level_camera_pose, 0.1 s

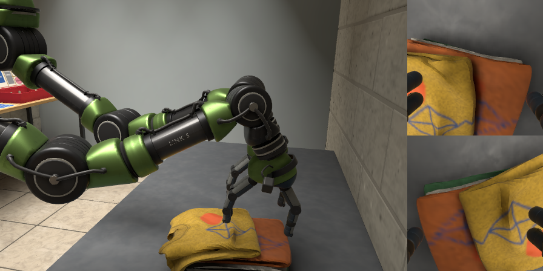R 112 340 614, -17 98 7, -97 -18 18, 105, tips 0 -61 146, 12 61 147, -12 60 147. L 125 339 731, -18 98 -3, 98 18 -5, 104, tips 0 61 146, 12 -60 147, -12 -60 147. Base. Camera 1268, 0 26 97, 100 -1 0
R528585403483598507403482518105t500500500i500500500m500500500 L531585433482598497598518495104t500500500i500500500m500500500 B500500500

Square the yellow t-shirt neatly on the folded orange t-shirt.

R527585403485599506403484518099t500503500i500497500m500497500 L530584433484599497599516495100t500498500i500501500m500503500
